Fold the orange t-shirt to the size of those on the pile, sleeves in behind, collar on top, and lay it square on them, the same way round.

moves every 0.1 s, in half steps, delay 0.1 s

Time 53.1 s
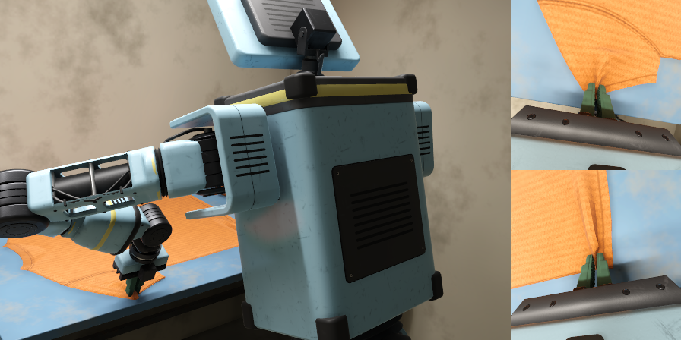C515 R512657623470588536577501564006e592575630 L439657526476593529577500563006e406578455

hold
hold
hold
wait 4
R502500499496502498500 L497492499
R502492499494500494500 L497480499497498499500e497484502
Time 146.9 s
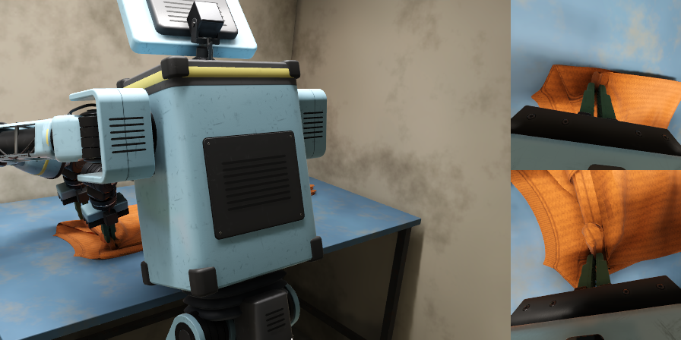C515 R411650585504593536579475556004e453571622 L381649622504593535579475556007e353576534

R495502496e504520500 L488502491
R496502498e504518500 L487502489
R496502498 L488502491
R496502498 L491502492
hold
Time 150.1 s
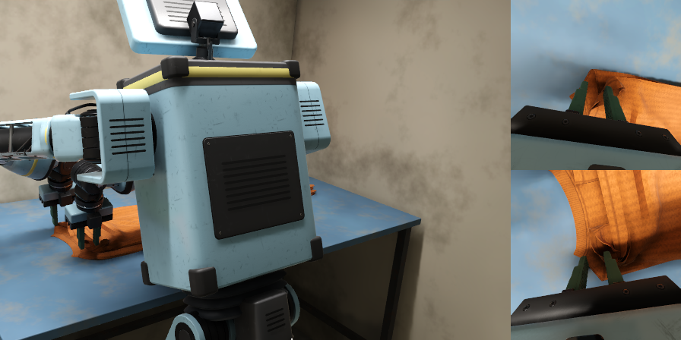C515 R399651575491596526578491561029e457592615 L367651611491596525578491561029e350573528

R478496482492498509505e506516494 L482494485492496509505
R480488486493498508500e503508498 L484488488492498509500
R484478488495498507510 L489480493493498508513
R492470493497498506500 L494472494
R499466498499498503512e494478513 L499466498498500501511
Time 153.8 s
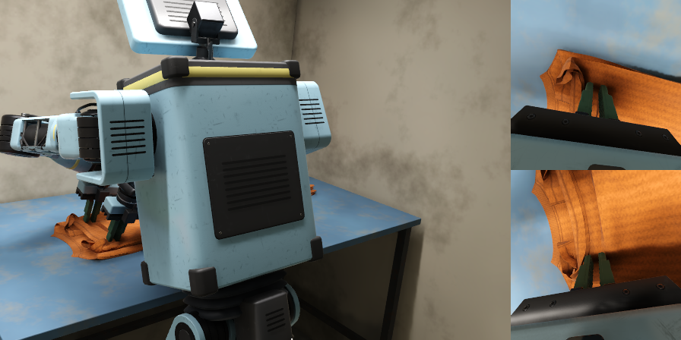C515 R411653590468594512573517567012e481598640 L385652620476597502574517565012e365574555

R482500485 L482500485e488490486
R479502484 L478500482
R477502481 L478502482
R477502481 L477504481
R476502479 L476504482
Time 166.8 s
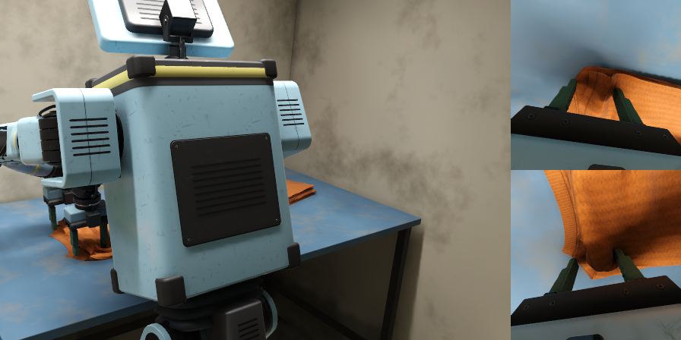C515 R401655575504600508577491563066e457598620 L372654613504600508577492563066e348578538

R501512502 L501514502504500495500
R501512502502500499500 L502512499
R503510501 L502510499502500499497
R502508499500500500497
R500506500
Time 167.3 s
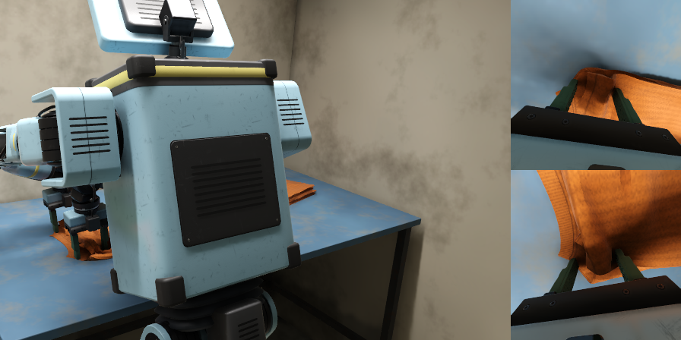C515 R402658575507599510577488562064e457598618 L372656614507599511577487563063e348580536

hold
hold
hold
L502510499501500497503
hold
L499510498501500497497
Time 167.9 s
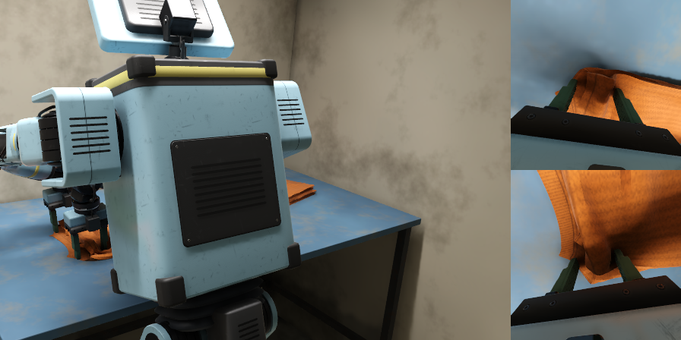C515 R402658575507599510577488562063e457599618 L372656614507599511577487563066e348580537

R500504500500500500503
hold
hold
R500506500499500498497
hold
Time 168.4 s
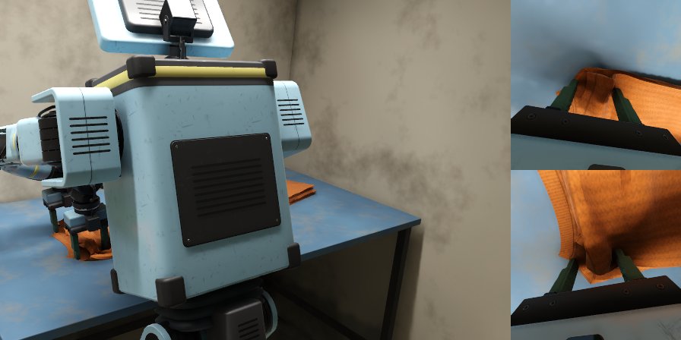C515 R402658575507599510577488562066e456599618 L372656614508599511577487563063e348580536

L502510499500500500503
hold
hold
L499510498502502499497
L499510498501502497490
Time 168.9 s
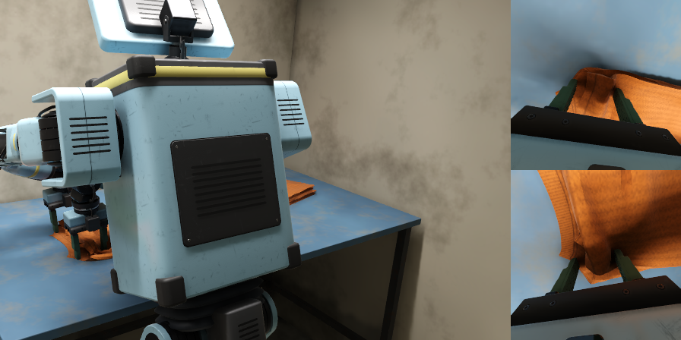C515 R402658575507599510577488562063e456599618 L372656614507599511577488563063e348580537

R501504502500500500503
L502508499500500500509
R500506500500500500497
hold
L499510498
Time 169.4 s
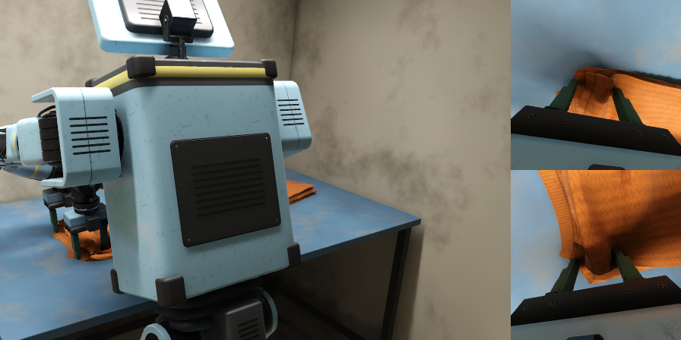C515 R402658575507599510577488562063e456599618 L372656614507599511577488562064e348580537

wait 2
R501506502 L500510500501500497500
R501508502499500498494 L502508499501500497493
R505508504501500497500 L504508502502500496500
R506508506502500496490 L506510503504500495490
R507508508502500496500 L507508505504500495500
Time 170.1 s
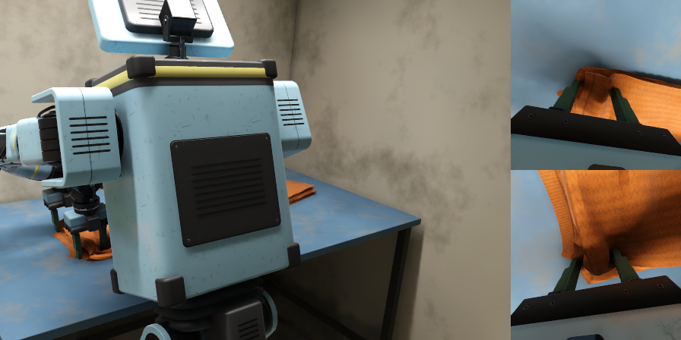C515 R402658576508599511577487563053e456598618 L373656614509599512577486563051e348581536

R506508506502500496494 L507508505504502495496
R508508507504500495500 L507510505503502494500e499502498
R508508507504500495494 L507510505503500494494
R507510508503500494500 L507510505505500493500
R507510508503502494495 L509510504505500493495
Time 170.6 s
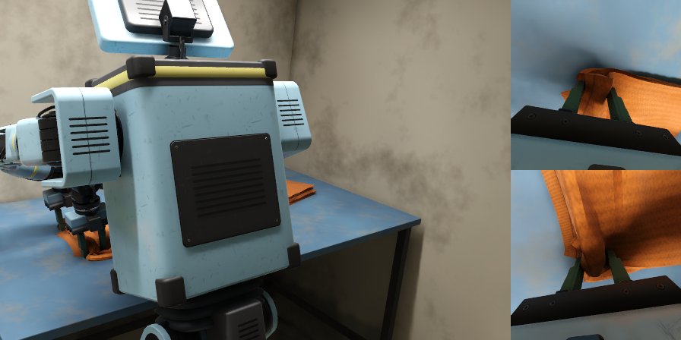C515 R403658577511598513576483562041e456598618 L374656615513598515576481562041e347581536

R508510509505502493500 L509510504507500492500
R509510508507500492494 L509510504507500492494
R509510508507500489500 L507510505508502491500
R508510507507500489494 L507510505507502489495
R509512508509500488500e484486488 L507512505507500492500
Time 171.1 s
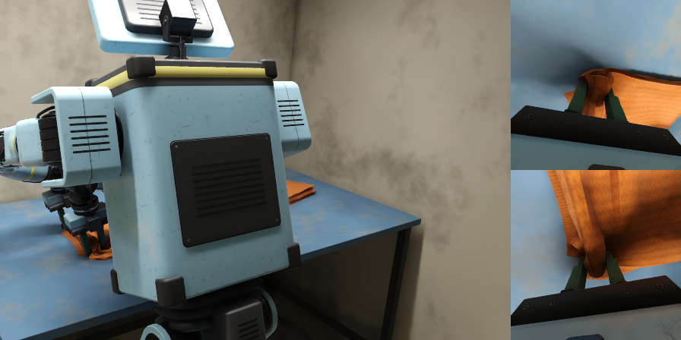C515 R404657578516597518576476561026e454597617 L375656616519596520575473560026e347582534

R509512508509502488494e482482489 L509512504504500495494
R509512508 L509514504502500496500
R509514508503502494494 L507514505501500497494
R510514510 L507514505
R509514508501500497493 L507514505500500500493
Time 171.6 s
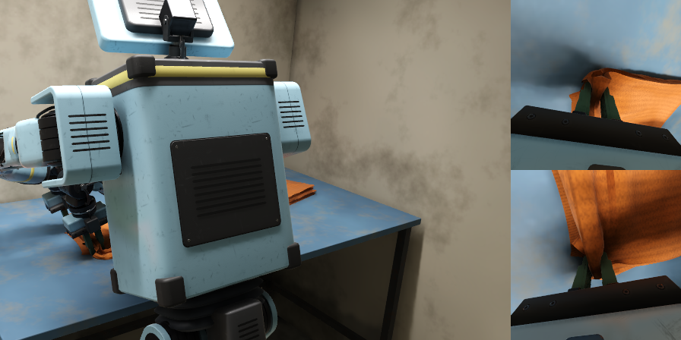C515 R405657578522595522574469559017e451594615 L376656617522595523574469559017e347584533

R509514508
R506514506499500498494 L505514501499500498493
hold
R505514504499500498495 L504512500500502500494
R505514504499500498495 L503512501500502500494
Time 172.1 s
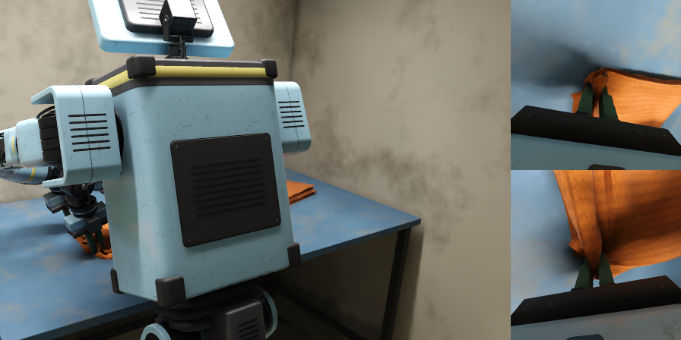C515 R406657579522595523574469559010e452594616 L377656618522595523574468560011e347584533

R505514504499500498495 L502512499500500500494
hold
hold
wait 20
R504506502498500501500 L503508501497500502500
R505500504498500504500 L503502501494500506500
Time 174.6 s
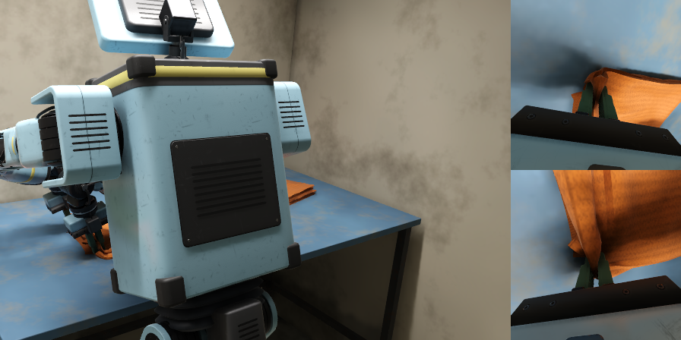C515 R406657579522595523574468560009e451594616 L377656618522595524574468559011e347584533

R505494504497500506500 L503494501495500507500
R506488503495500507500 L505488501496500509500
R506482503493500508500 L505482504496500509500
R507480505493500508500 L506478506494500510500
R507478508494500510500 L506478506493500511500
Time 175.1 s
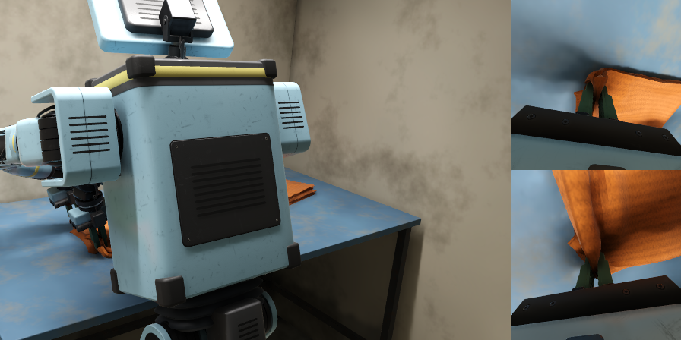C515 R407654580516597519576476561008e454593620 L378652618516597520576476561011e347581535

R508478507494500513500 L507478505494500513500
R512476509492498514500 L511478507493498516500
R513476511491498517500 L513476511491498517500
R515476514491498517500 L515476514489498518500e527470542
R518478515491498517500 L518478515490498519500
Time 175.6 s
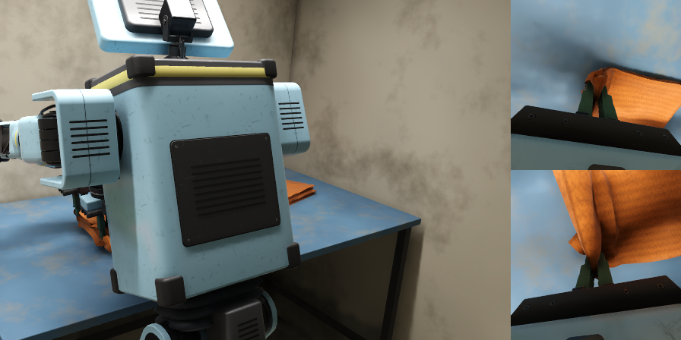C515 R410647583503599512578490562008e462591629 L380646620503599513577490563011e351576542

R520482514491498517500 L521482516490498519500
R521486516490498519500 L521484516490498519500
R522488518490498519500 L521488516490498519500
R522488518491498517500 L520490519492498518500
R522492518490498515500 L522492518491498517500
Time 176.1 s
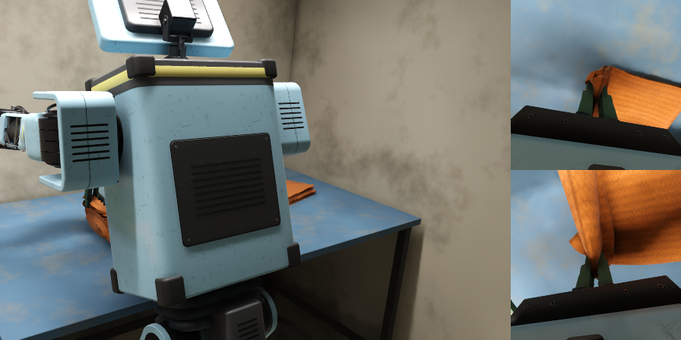C515 R416642587486599504576508564008e475591639 L386641625485599504576509564011e360570554

R522494518492498514500 L522492518493498516500
R522496518492498514500 L522494518493498516500
R519496517494498513500 L519496517494498513500
R517496513495498512500 L518498515494498510500
R515498510496498509500 L514498513496498509500
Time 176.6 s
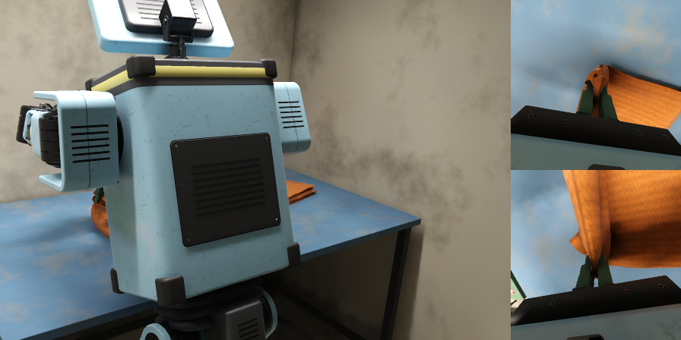C515 R421641592473596497573522564008e490591645 L391639629473596497573523564010e373569563

R508500507 L508500507497500506500
hold
R500500500498500501500
hold
hold
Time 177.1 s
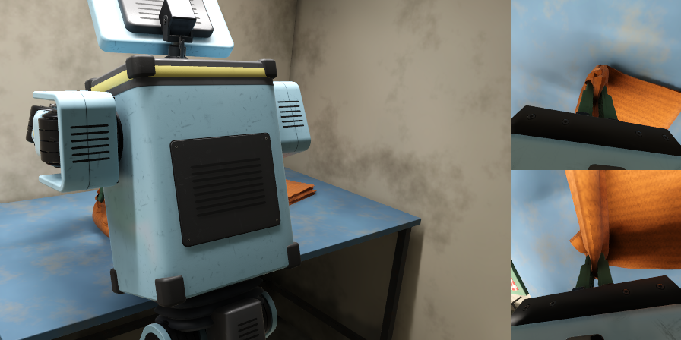C515 R423640593470595495572526564008e496591646 L393639631470595495572526564010e378569566

hold
hold
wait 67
B500498500
B500495500
B500492500
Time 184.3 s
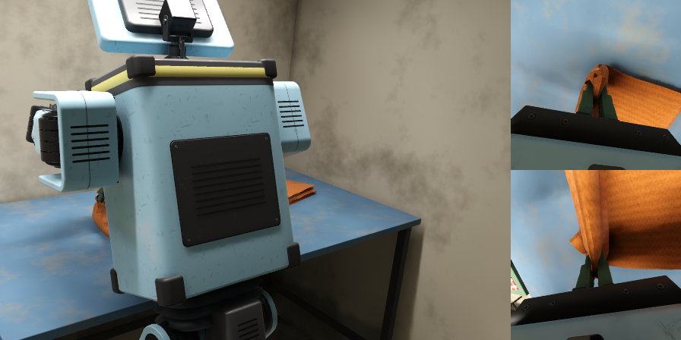C515 R423640593470595495572526564008e497591647 L393639631470595495572526564010e378569566

B500489500
B500486500
B500483500
B500480500
B500477500
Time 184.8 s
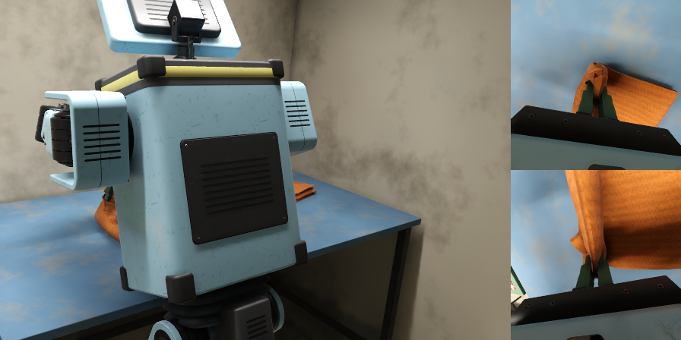C515 R429640597470595495572526564008e503591652 L399639635470595495572526564010e384569571

B500475500
B501473500
B501471500
B500469500
B500467500
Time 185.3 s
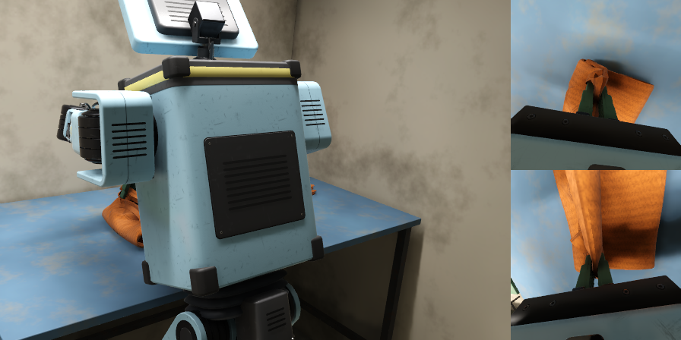C515 R439640607470595495572526564008e514591661 L410640645470595495572526564010e396569581

B500465499
B500464499
B500463500
B500462500
B500461500
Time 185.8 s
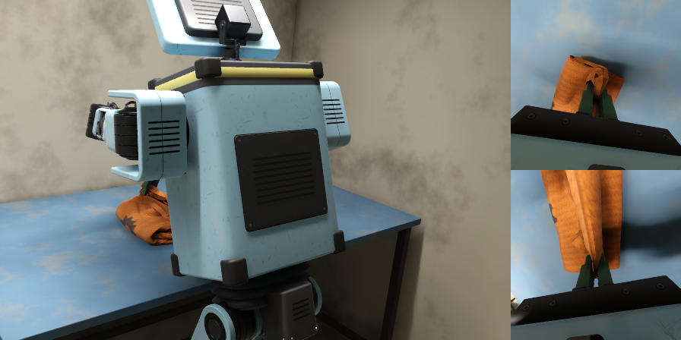C515 R453640618470595495572526564008e527591671 L423640656470595495572526564010e408569591

B501460500
B501460500
B500460500
B500460500
B500460500
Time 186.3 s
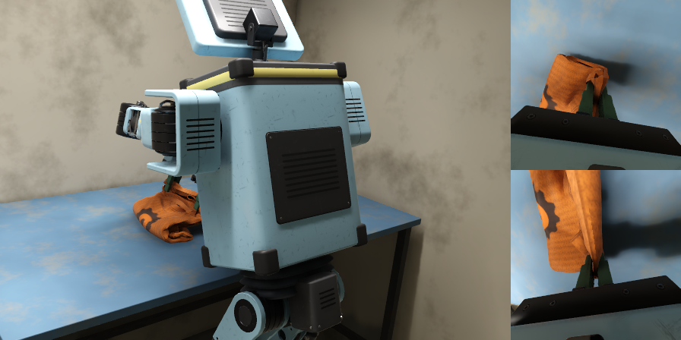C515 R471641633470595495572526564008e546591688 L441640671470595495572526564010e428569607

B500461500
B500462500
B501464499
B501465499
B500466500
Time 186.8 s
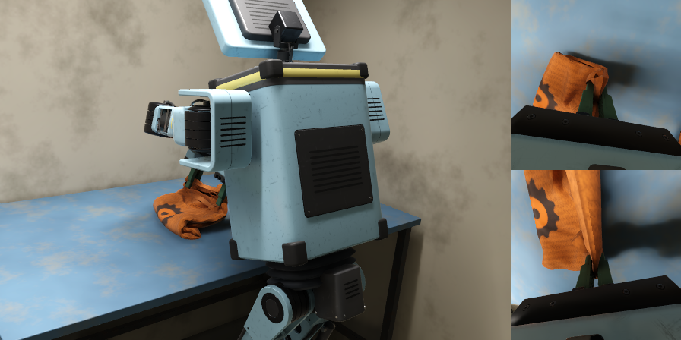C515 R486640645470595495572526564008e559591698 L456639683470595495572526564010e440569618

B500468500
B500470500
B500472500
B500474500
B500477500
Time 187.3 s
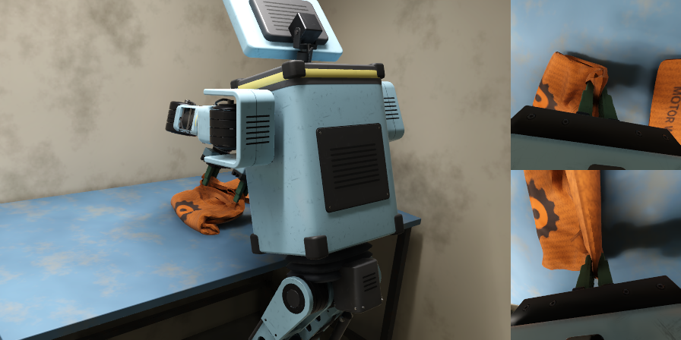C515 R499640655470595495572526564008e572591709 L469639694470595495572526564010e454569629

B500479500
B500482500
B500485500
B500488500
B500491500
